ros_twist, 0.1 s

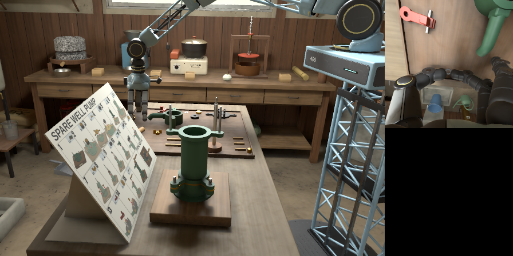R 788 -408 920, 0 0 -100, 16 99 0, 7, tips 0 -17 158, 30 101 173, 0 13 160, -30 101 173. Base. Camera 859 985 1392, -21 -90 -37, -98 21 2

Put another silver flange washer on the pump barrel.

twist: {linear: {x: 0.002, y: 0.007, z: 0.148}, angular: {x: 0.00, y: 0.00, z: -0.09}}
gripper: {position: 0.000}
thumb: {thumb_x: 0.000, thumb_y: 0.000, thumb_z: 0.000}
index: {index_x: 0.000, index_y: 0.000, index_z: 0.000}
middle: {middle_x: 0.000, middle_y: 0.000, middle_z: 0.000}
ring: {ring_x: 0.000, ring_y: 0.000, ring_z: 0.000}
cmd_vel: {linear: {x: 0.000, y: 0.000}, angular: {z: 0.00}}
